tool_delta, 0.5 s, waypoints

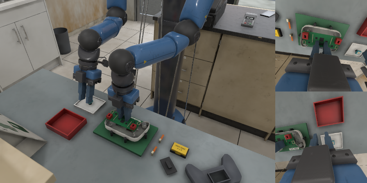R -202 511 574, -16 94 -30, -87 0 49, 25. L -48 523 493, 0 100 0, -87 0 49, 17. Base. Camera 1472, 0 64 77, 100 0 0

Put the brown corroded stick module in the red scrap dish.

R500499500 L500488499500500500483 B500500500
